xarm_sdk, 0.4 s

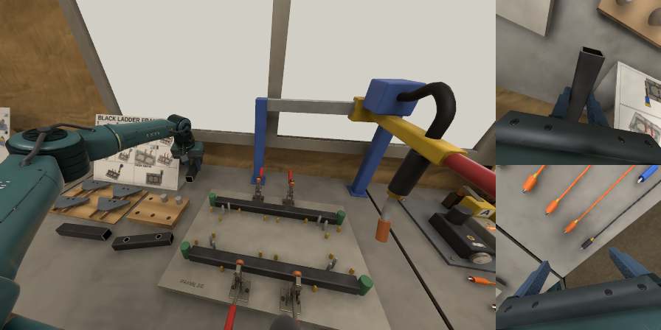R 192 -496 73, 1 0 -100, -50 -87 0, 110. L 647 350 77, 25 4 -97, -19 98 0, 30. Base. Camera 117 17 464, 83 16 -54, 19 -98 0
right.set_servo_cartesian([192.4, -495.6, 72.9, -179.8, -0.6, -29.8])
right.set_gripper_position(850)
left.set_servo_cartesian([647.3, 350.2, 76.5, -179.7, 14.6, -168.9])
left.set_gripper_position(229)
base.move(0.0, 0.0, 0.0)

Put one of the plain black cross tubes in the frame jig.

right.set_servo_cartesian([192.3, -495.7, 72.8, -179.8, -0.6, -29.8])
left.set_servo_cartesian([629.7, 307.7, 153.3, -179.6, 14.5, -169.9])
left.set_gripper_position(145)
base.move(-0.2, 0.0, 0.0)
